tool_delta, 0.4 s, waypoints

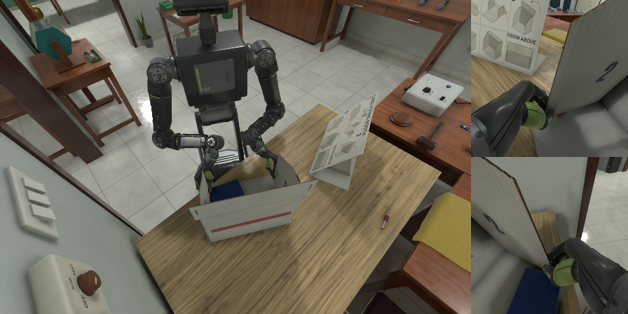R -161 871 455, 30 73 -61, -94 12 -32, 0, tips 19 46 121, 22 59 125, 4 58 123, -12 53 121, -28 56 109. L 143 873 522, 3 74 -67, -99 -9 -13, 0, tips 15 -44 121, 20 -56 124, 2 -57 124, -14 -56 123, -27 -53 108. Base. Camera 939, -4 80 59, 100 5 0

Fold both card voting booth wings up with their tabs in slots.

R500498500500501500500t504534476i498480492m500492496r499500500l501500500 L499500501500499500500t505466478i500522490m502512493r500502499l500500500 B500500500
